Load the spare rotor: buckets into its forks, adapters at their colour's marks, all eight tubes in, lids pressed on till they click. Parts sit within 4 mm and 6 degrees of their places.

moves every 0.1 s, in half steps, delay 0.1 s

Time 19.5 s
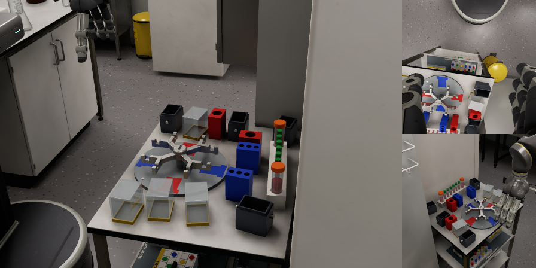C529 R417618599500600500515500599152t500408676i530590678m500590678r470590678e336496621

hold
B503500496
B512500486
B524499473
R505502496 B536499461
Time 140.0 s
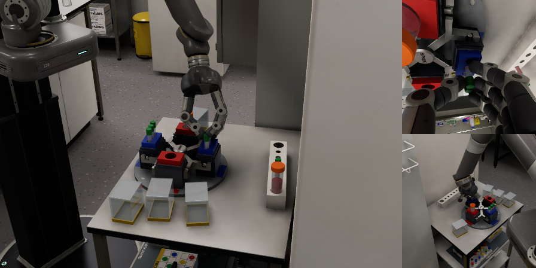C529 R499663547510582444598483493012t500483675i530508676m500518679r470511676e443521596

R500484500t500496499i500505500m500504499r500505500
R504468495t500493500i500510501m500506499r500508501
R517452477t500495500i500510501m500504499r500508501
R535448459500498500500t500496501i500509502m500502500r500507502
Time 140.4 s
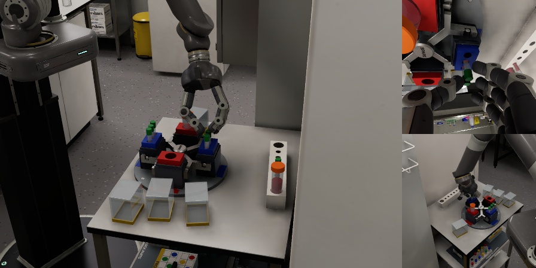C529 R500656546510582444598483493023t500477675i530517677m500523678r470518677e439518594

R566466444500488503500r500504501
R590486435499478504500
R600500432499464504500m500499500
R600508435501454506500i500501500r500501500
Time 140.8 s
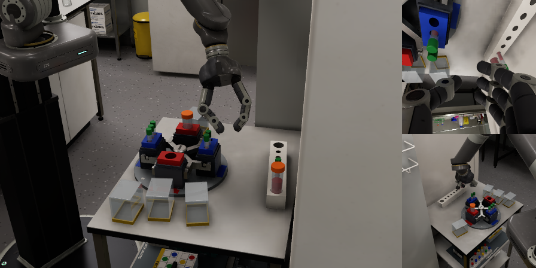C529 R516652534515582445599485505025t500475676i530522678m500524678r470522678e441520588

R599516439501452506500
R599522444499456504500
R580524459498468503500
R553520475498482499500
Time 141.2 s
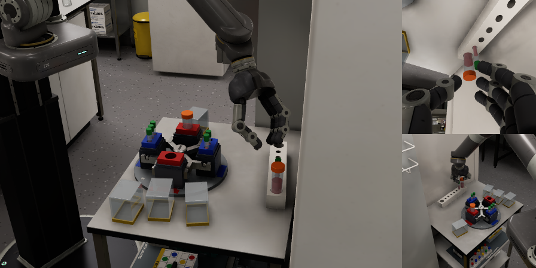C529 R538656521527584452593491537024t500475676i530522678m500523678r470523678e446531574

R527510490
hold
hold
R499500502500500500500
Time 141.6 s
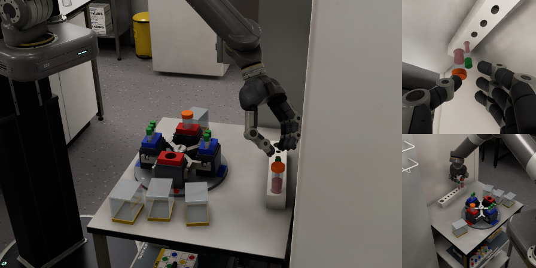C529 R543658519530583454590490542024t500475676i530523678m500523678r470523678e449536570

hold
hold
R500512500
R500524500
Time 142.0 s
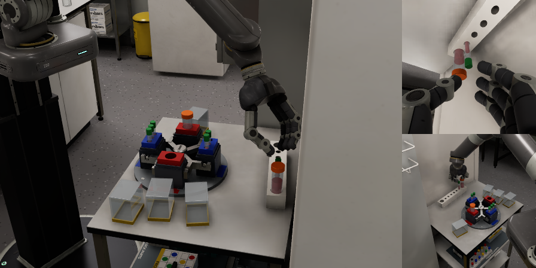C529 R543658519530583454591490541024t500475676i530523678m500523678r470523678e449536570

R500536500
R500540500
R500534500
R500522500
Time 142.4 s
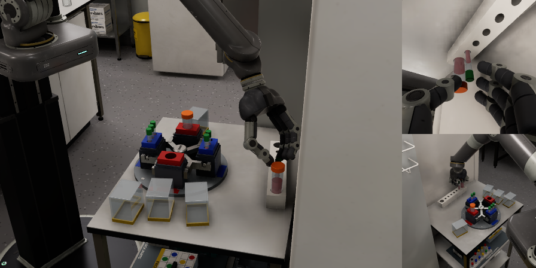C529 R543667519530583454591490541024t500475676i530523678m500523678r470523678e453541571

hold
R500502500
hold
hold
Rt500504500i500496500m500495500r500496500
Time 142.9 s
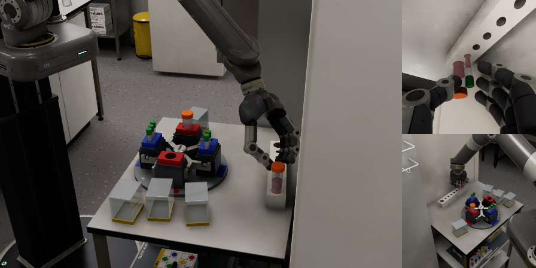C529 R543668519530583454591490541024t500475676i530523678m500523678r470523678e453542571

R500500500t500505500i500495500m500494500r500495500
Ri500495500m500494500r500495500
R500502500t500505500i500495500m500494500r500495500
Rt500505500i500495500m500495500r500495500
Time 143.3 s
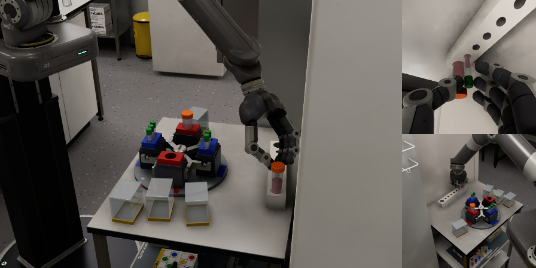C529 R543668519530583454591490541014t500479676i530518678m500517678r470518678e453542571

Rt500499500i500495500m500499500r500495500
Rt500503498i500499499m500497498r500499499
Rt500507497i500499498m500495497r500499498
R498498499t500511496i500498498m500493497r500498498
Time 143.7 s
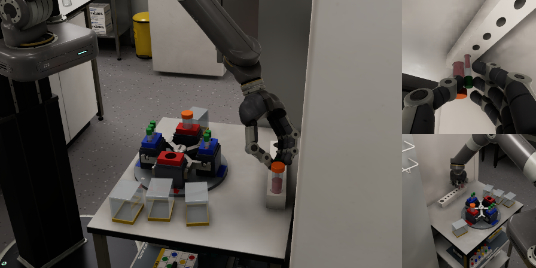C529 R543668519530583454591490541012t500481675i530514678m500516678r470514678e453543571

R500490500t500509497
R500476500m500492498
R500436500500502500500i500498500m500491497
R496398502500504500500m500490497r500499500e459442492
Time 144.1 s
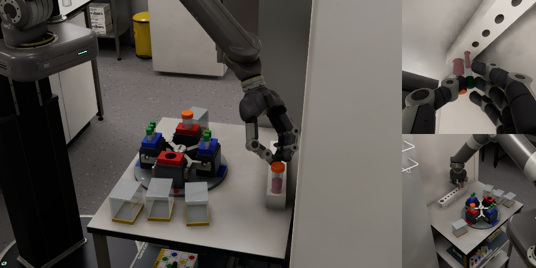C529 R543662519530583453591490541011t500484675i530512676m500518679r470512676e451538571

R486382512501514498500
R472388521501524498500
R455402541501532498500
R436420557502536497500
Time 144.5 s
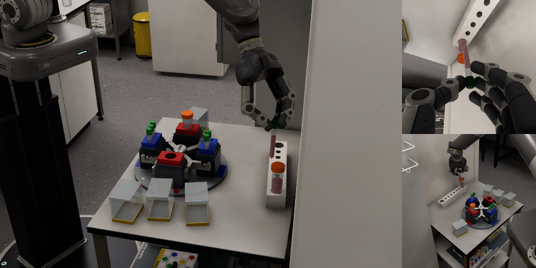C529 R537637524524583450596488526010t500484675i530510676m500517679r470511676e441523576

R420444565501538496500
R410468568500538497500
R407494573501534498500
R407516573500528500500
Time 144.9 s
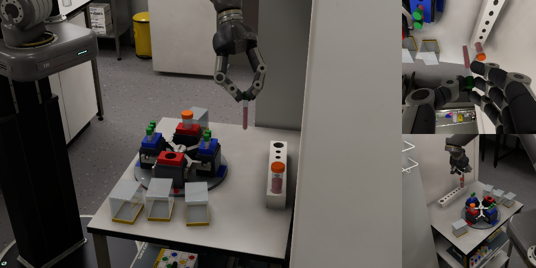C529 R520629537514583446599484503010t500484675i530510676m500517679r470511676e433514585

R410540568500518500500
R421558561
R448560541m500489496r500499500
R476550519
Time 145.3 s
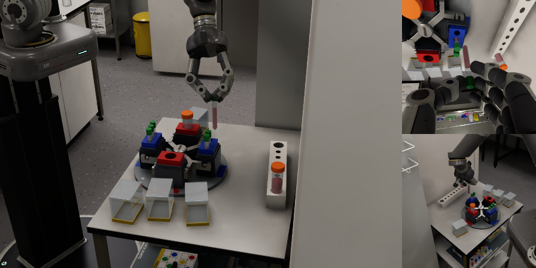C529 R502638551510583444598483493010t500484675i530510676m500517679r470511676e428509593

R491530506
R496510502
hold
hold
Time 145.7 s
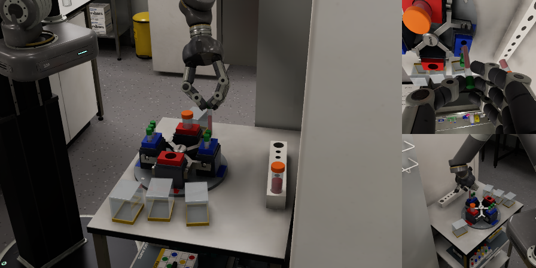C529 R500644553509583444598484492010t500484675i530510676m500517679r470510676e431510594

R500508500
R500520500e512510494
R500532500e520518493
R500540500
